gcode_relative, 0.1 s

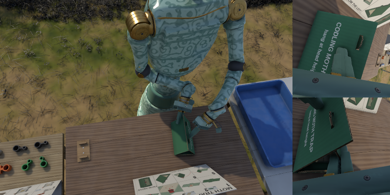R 374 -82 860, 74 -48 -48, -21 -83 51, 2. L 478 -54 893, 31 -66 -69, -8 -74 67, 0. Base. Camera 723 -454 1972, -44 19 -88, 30 95 5

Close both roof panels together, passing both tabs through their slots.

T1 G91 G1 X0.0 Y0.0 Z0.0 A0.0 B0.0 C0.0 S20.5
T2 G91 G1 X-0.7 Y0.7 Z0.5
